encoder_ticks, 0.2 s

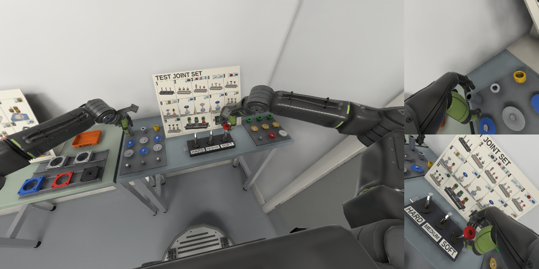R joints 86 57 -89 115 61 -63 48, 502 -197 912, 0 -1 -100, 96 28 0, 26, tips 15 27 124, 24 68 125, 6 68 125, -10 42 56, -22 41 51. L joints 79 45 -87 84 52 -61 57, 621 262 853, 0 -1 -100, -99 -15 0, 47, tips 15 -16 124, 24 -78 126, 6 -78 126, -10 -40 66, -22 -39 60. Torso joints 366. Base. Head -10 48. Camera 101 -14 1333, 66 -12 -75, -17 -98 0
3031,2699,1039,3352,2738,1335,2590,26,15,27,124,24,68,125,6,68,125,-10,42,56,-22,41,51,2950,2562,1054,3004,2645,1358,2700,47,15,-16,124,24,-78,126,6,-78,126,-10,-40,66,-22,-39,60,366,0,0,2048,1934,2595

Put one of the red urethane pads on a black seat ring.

3002,2697,1031,3347,2705,1356,2601,11,16,40,121,23,61,124,6,61,123,-10,41,57,-21,40,52,2950,2562,1054,3004,2645,1358,2700,47,15,-16,124,24,-78,126,6,-78,126,-10,-40,66,-22,-39,60,366,0,0,2048,1934,2595
